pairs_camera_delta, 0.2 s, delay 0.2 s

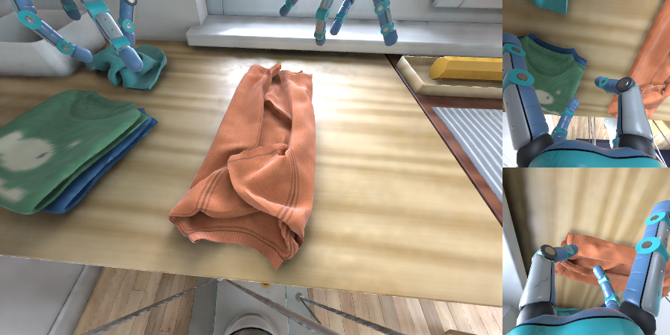R 135 -236 312, 0 56 83, -64 63 -43, 37, tips 0 -25 123, 96 0 109, 0 25 124, -96 0 108. L -182 -154 223, 0 56 83, 71 -58 40, 38, tips 0 26 123, 96 0 109, 0 -26 123, -93 0 112. Base. Head 0 56. Camera 239, 0 -56 -83

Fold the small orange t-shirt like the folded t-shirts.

R: position x=-6 y=-2 z=+2 rotation rx=-0.1 ry=-1.6 rz=-2.3 grip=+1 thumb thumb_x=+0 thumb_y=+0 thumb_z=+0 index index_x=+0 index_y=+0 index_z=+0 middle middle_x=+0 middle_y=+0 middle_z=+0 ring ring_x=-1 ring_y=+0 ring_z=+0 | L: position x=-20 y=+5 z=-3 rotation rx=-0.1 ry=+3.2 rz=+4.8 grip=-2 thumb thumb_x=+0 thumb_y=-1 thumb_z=+0 index index_x=+0 index_y=+0 index_z=+0 middle middle_x=+0 middle_y=+2 middle_z=+0 ring ring_x=-4 ring_y=+0 ring_z=-4 | base forward=+0 left=+0 turn_left=+0.0
